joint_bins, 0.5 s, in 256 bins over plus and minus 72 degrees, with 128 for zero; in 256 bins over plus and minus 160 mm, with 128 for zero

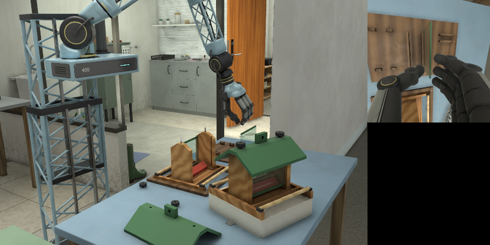R joints -48 52 -3 109 49 0 -8, 561 493 184, 25 21 -94, 96 7 27, 18, tips 0 -22 176, 30 19 178, 0 19 178, -30 19 178. Torso joints 737. Base. Camera 1483 -933 609, -65 72 -25, 75 66 -3

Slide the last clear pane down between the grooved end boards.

105 139 99 109 117 162 152 30 128 128 128 128 128 128 128 128 128 128 128 128 128 128 128 128
